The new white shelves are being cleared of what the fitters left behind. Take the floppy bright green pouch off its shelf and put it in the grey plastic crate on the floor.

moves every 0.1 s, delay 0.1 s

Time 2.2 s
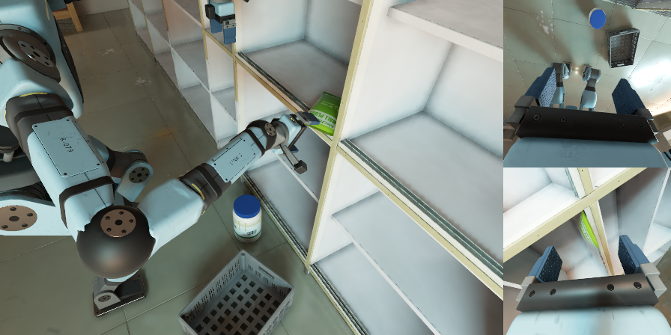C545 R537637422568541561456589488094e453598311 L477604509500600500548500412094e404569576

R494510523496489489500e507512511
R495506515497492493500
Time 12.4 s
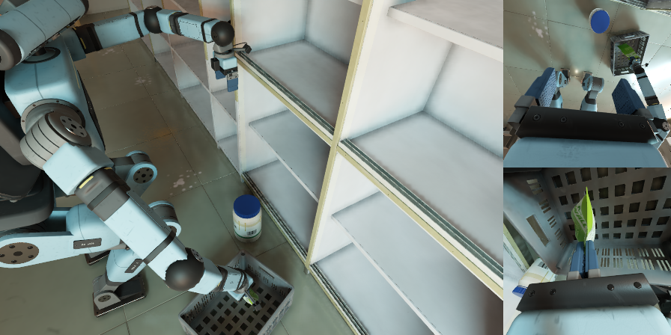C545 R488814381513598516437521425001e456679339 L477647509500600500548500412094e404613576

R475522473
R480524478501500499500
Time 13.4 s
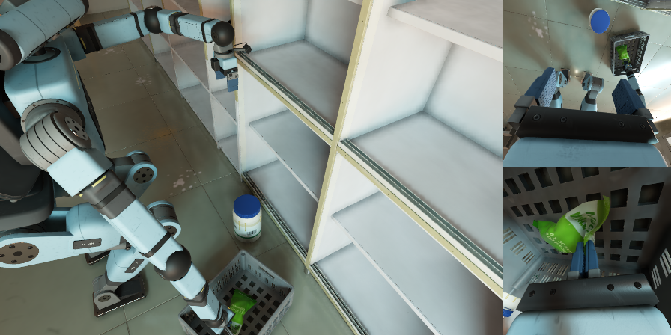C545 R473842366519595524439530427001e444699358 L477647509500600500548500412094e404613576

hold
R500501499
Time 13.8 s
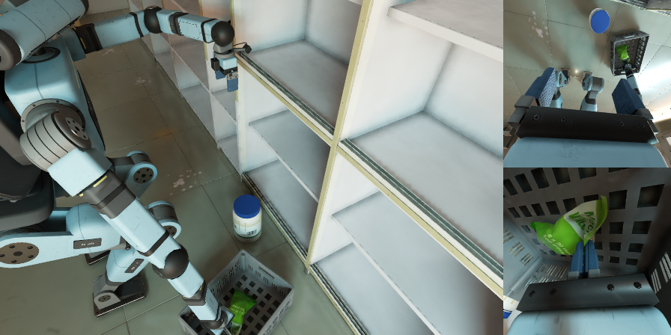C545 R473843366520595524439531427001e442702360 L477647509500600500548500412094e404613576

R500500500500500500540 L500500500
R500500500500500500540
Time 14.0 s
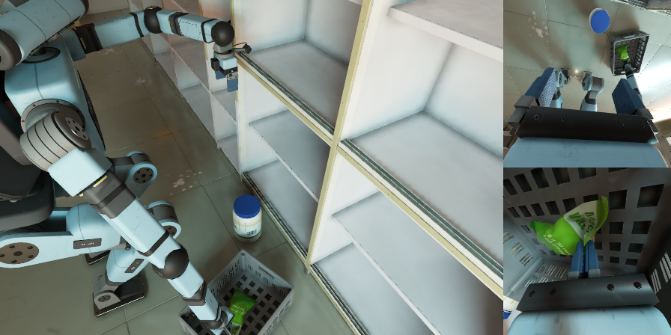C545 R473843366520595524439531427001e442702360 L477647509500600500548500412094e404613576

R500500500500500500537
hold
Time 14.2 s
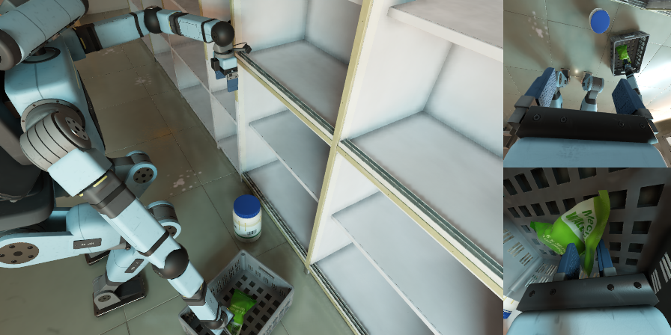C545 R473843366520595524439531427045e442702360 L477647509500600500548500412094e404613576

R500500500500500500533
R500495499
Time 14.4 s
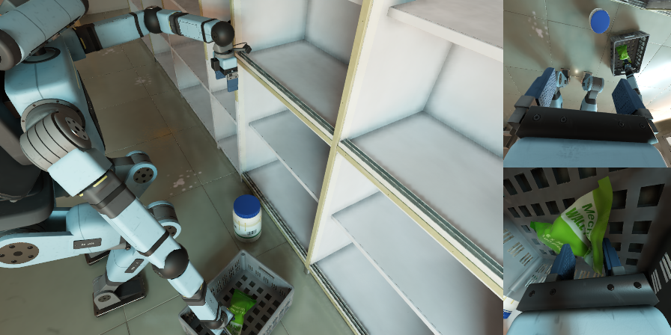C545 R473843366520595524439531427055e442702360 L477647509500600500548500412094e404613576

R499488499500500500520
R500480499
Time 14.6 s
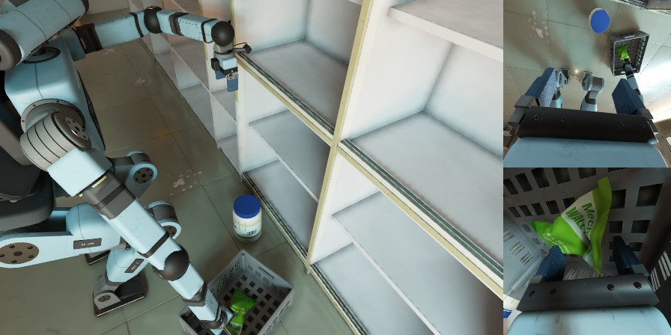C545 R473842366520595523439531427086e442701359 L477647509500600500548500412094e404613576

R500475500
R499473501500501500508
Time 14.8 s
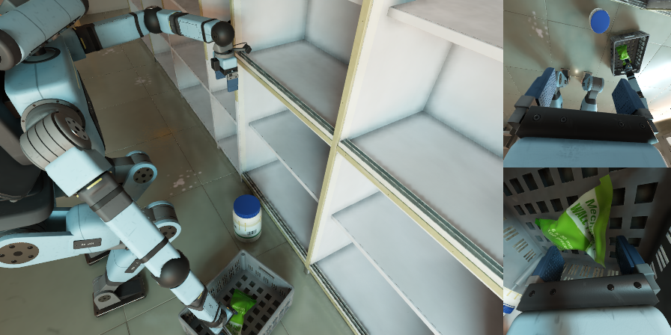C545 R472835366520595523439530427086e445693346 L477647509500600500548500412094e404613576

R498473502
R501473501501500500500
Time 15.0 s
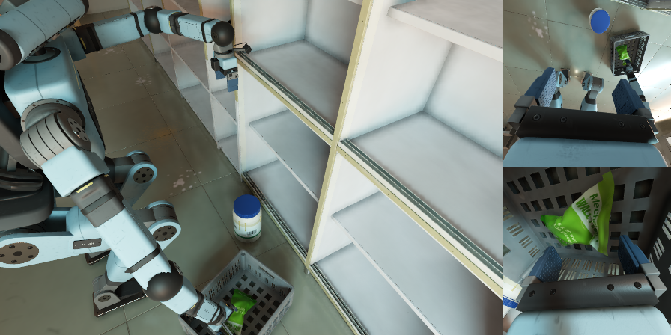C545 R472831366520595523438530428094e443692341 L477647509500600500548500412094e404613576

R501474500501499500500
R500475500
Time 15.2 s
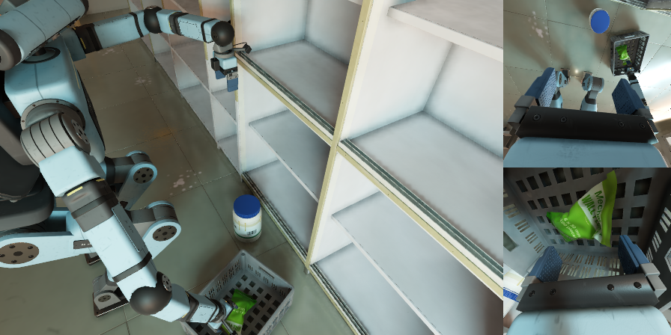C545 R473823366519595523439530427094e436687328 L477647509500600500548500412094e404613576

R499472500
R500461500
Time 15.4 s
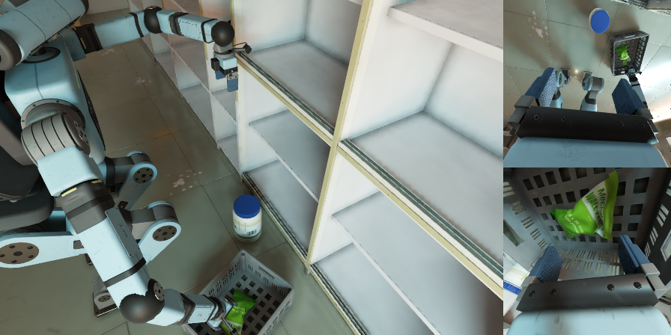C545 R473819366519595523439530427094e435686325 L477647509500600500548500412094e404613576

R500452500e490471466
R500454500
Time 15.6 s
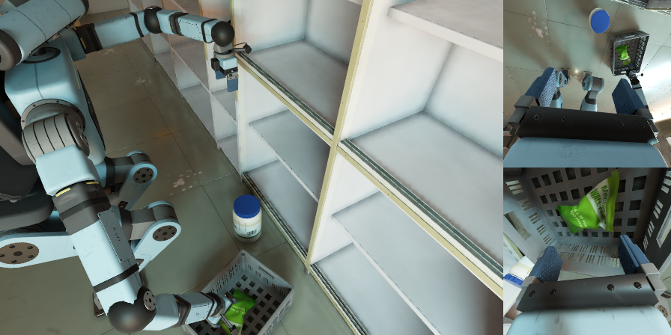C545 R473809366520595523439531427094e432681319 L477647509500600500548500412094e404613576

R499463500
R499474500
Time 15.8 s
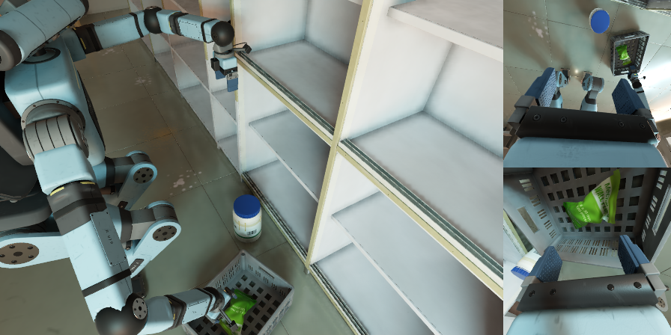C545 R473798366520595523439531427094e431671310 L477647509500600500548500412094e404613576

R499484500
R500493500
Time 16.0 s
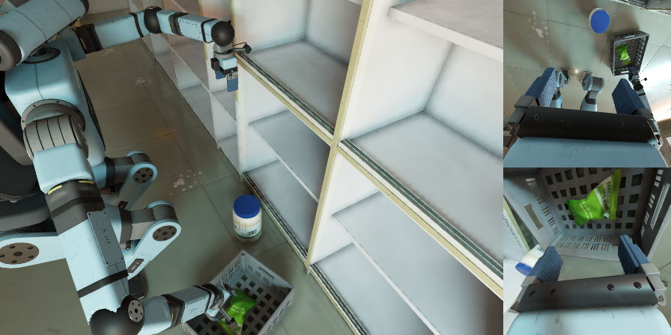C545 R473794366520595523439531427094e431669309 L477647509500600500548500412094e404613576

hold
hold
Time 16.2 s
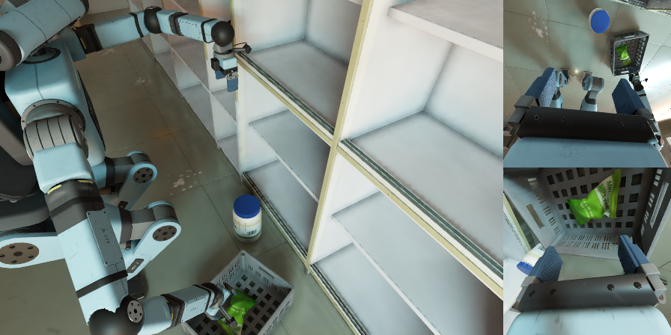C545 R473793366520595524439531427094e431668308 L477647509500600500548500412094e404613576

hold
R499500500
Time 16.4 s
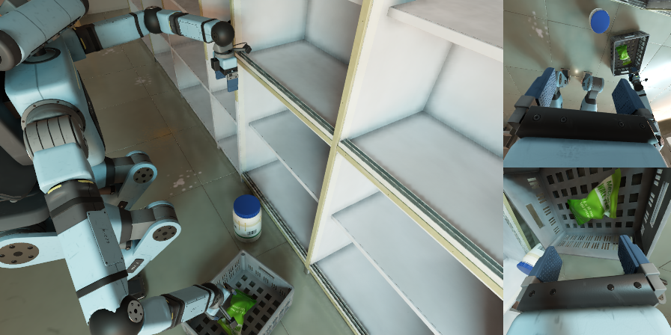C545 R473793366520595524439531427094e431668308 L477647509500600500548500412094e404613576

hold
hold
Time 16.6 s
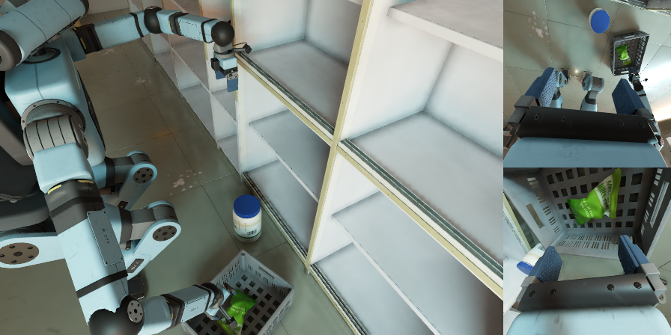C545 R473793366520595524439531427094e431668308 L477647509500600500548500412094e404613576

hold
hold
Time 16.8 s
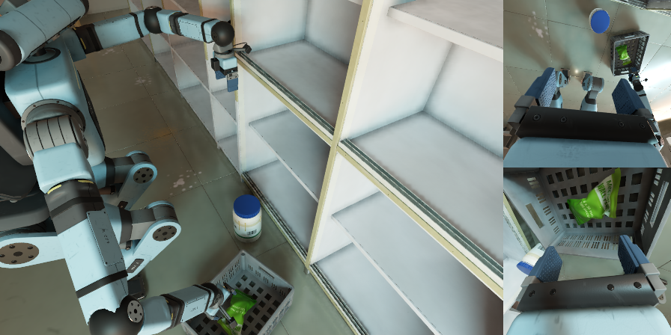C545 R473793366520595524439531427094e431668308 L477647509500600500548500412094e404613576

done
